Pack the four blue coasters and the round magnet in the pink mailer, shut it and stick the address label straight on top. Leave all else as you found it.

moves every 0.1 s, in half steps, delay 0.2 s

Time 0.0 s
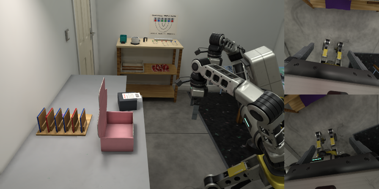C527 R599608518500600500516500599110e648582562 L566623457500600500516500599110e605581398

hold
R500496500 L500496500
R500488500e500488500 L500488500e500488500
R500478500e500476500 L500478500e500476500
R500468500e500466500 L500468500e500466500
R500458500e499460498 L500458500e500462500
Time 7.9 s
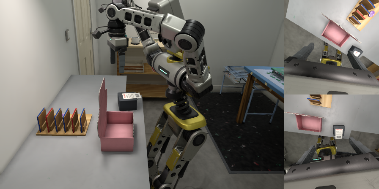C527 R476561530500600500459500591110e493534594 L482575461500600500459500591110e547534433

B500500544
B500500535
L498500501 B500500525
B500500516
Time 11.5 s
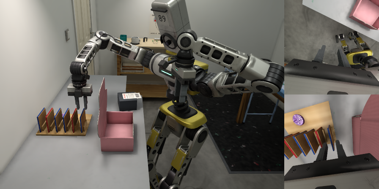C527 R432641488500600500600500503027e449568556 L542591427500600500480500598040e607560409

R501542502
R501548502500502500500e488536501
R501544502
R500534500
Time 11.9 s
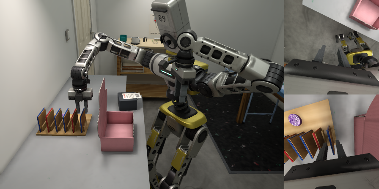C527 R432648489500600500600500503027e448570555 L542591427500600500480500598040e607560409

R500518500
hold
hold
R500500500498500501473
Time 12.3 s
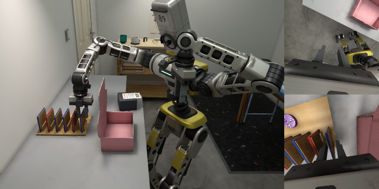C527 R432655489500600500600500502027e446575555 L542591427500600500480500598040e607560409

hold
R500500500500500500500
hold
hold
hold
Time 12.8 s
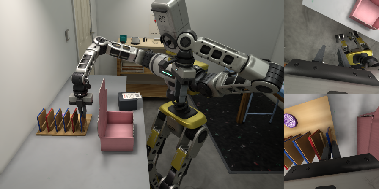C527 R432655489500600500600500502008e446575555 L542591427500600500480500598040e607560409

R500476500
R500450500
R500422500
R500404500
R500394500
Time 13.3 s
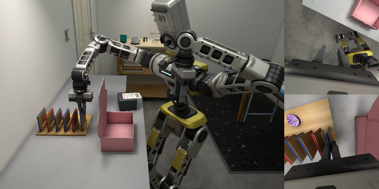C527 R432647489500600500600500502008e447573556 L542591427500600500480500598040e607560409

R504394505500496500500e517456509
R517400528500482500500e519458531
R531408552500468500500e519468556
R538412572500456500500e520478574
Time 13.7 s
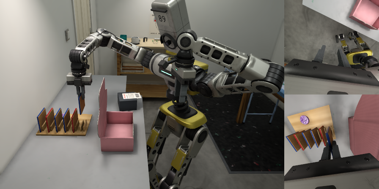C527 R433624490500600500600500505008e450565559 L542591427500600500480500598040e607560409

R545416579502448499500e521484578
R556422578502444499500e522490574
R570432570502440499500
R591456548502438499500
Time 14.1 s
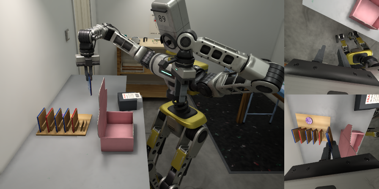C527 R442605506500600499592500539008e454559574 L542591427500600500480500598040e607560409

R607480523500436500500
R612500501500434500500e510486503
R608516482498434501500
R583540447493442501500
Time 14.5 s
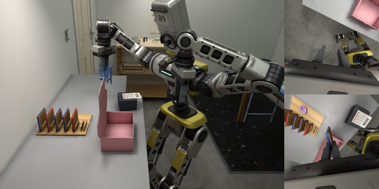C527 R462597514499600499564501577008e458559585 L542591427500600500480500598040e607560409

R551564416488452501500
R529576398486458501500e477504419
R521580394483462501500e479512418
R517582395481466502500e479522418
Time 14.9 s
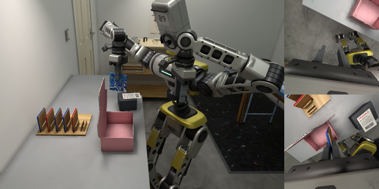C527 R478607501498600494528507596008e457556576 L542591427500600500480500598040e607560409

R513584400477468503500e479532428
R509590417467474503500e476546460
R503594436456482502500e474558493
R499590460450492501500
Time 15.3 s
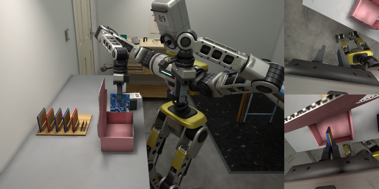C527 R481625480500598478503522598008e452560558 L542591427500600500480500598040e607560409

R497582477450496498500
R500566487458498498500
R501552492465500497500
R502532496479500499500
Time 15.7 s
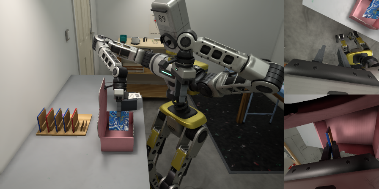C527 R480644472501584446497554584008e447574560 L542591427500600500480500598040e607560409

hold
hold
R500512497
R501526494
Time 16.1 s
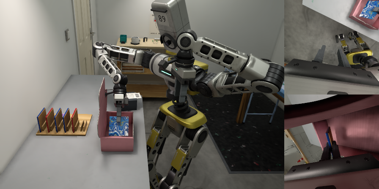C527 R480649471501577436497564577008e445585565 L542591427500600500480500598040e607560409

R501532494
R501532494500502500500
R501530494
R501526494500502500518
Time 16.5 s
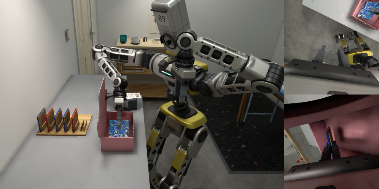C527 R480655470501577436498564577008e444588563 L542591427500600500480500598040e607560409

R500516497
hold
hold
R500500500498500501530
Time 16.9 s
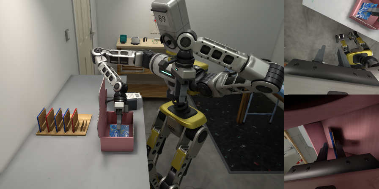C527 R481659469501577436499564577026e444593561 L542591427500600500480500598040e607560409

hold
R498502501500500500530
R500504503
R500506503500500500525
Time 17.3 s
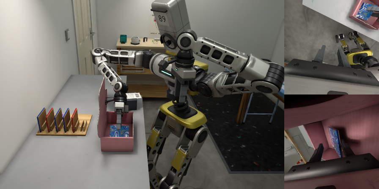C527 R481659469500576435498564576071e444593561 L542591427500600500480500598040e607560409

R500506503
R500504503
R500502503
Re500490497
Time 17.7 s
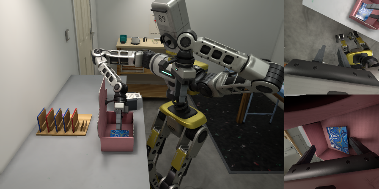C527 R480661469500576436498564576110e444594562 L542591427500600500480500598040e607560409

hold
hold
R501504507512500499500
R500504513523500500492
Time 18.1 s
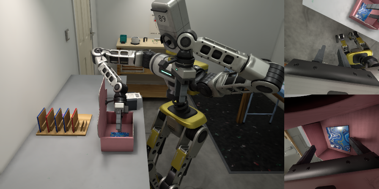C527 R480661470500576436498564576110e444593562 L542591427500600500480500598040e607560409

R501496514527500502500
R500482516528500501472
R500454516527504499500
R501428514526510497483
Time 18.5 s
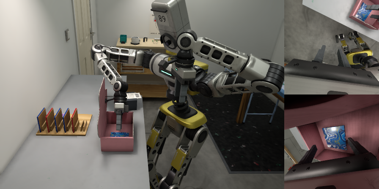C527 R481660472500586449498551586087e444586557 L542591427500600500480500598040e607560409

R504420522531526494500
R508420529535544490482
R510420535537554489500
R511420543536556487488e528442491
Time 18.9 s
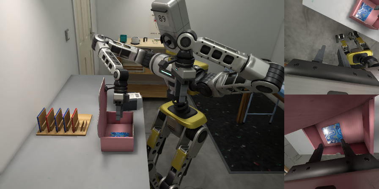C527 R481645477497595469513531594042e448572554 L542591427500600500480500598040e607560409

R507414561531552488500
R499410580527542492500
R488416595516524495500
R480426604508510497500
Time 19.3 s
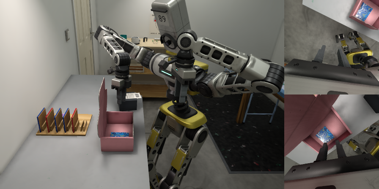C527 R483626488498600495550505586027e453560554 L542591427500600500480500598040e607560409

R476434608e515508620
R469442600503506500500e519518612
R444466562501518502500e511526573
R415496518500532500500e499526531
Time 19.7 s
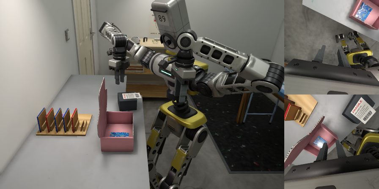C527 R478610511500600499557500582027e456558576 L542591427500600500480500598040e607560409

R396524480502540499500e487518493
R390540457503544500500e480510465
R390546447501546502500e478508449
R388546445500546503500e478510443
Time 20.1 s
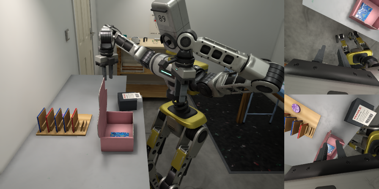C527 R460611512501600500575499566027e456563585 L542591427500600500480500598040e607560409

R386546445500546503500e479512435
R386546445500546503500e479516428
R388546445500546503500e481520421
R391550446500546503500e485526416
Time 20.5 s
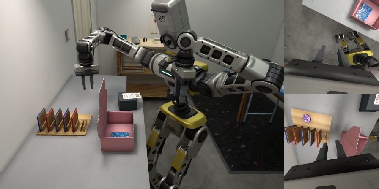C527 R436620500501600500593499537027e451565573 L542591427500600500480500598040e607560409

R407558453500538503500
R427564466500528503500
R458562482500518503500
R485554494
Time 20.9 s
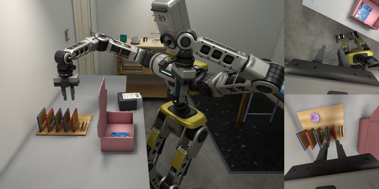C527 R415631490501600501600499507027e448570555 L542591427500600500480500598040e607560409

R497532500
hold
hold
R500518500
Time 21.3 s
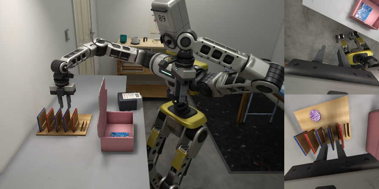C527 R411640488500600500600500502027e447576550 L542591427500600500480500598040e607560409

R500534500
R498546501
R500546500
R500544500
